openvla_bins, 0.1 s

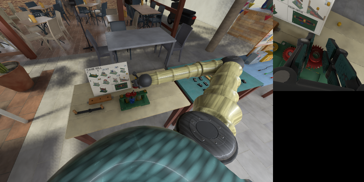R -12 -72 811, -29 -3 96, 91 -32 26, 27. Base. Head -33 51. Camera 841, 0 -63 -78

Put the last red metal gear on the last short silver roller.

135 136 138 128 132 131 0 128 128 128 128 128
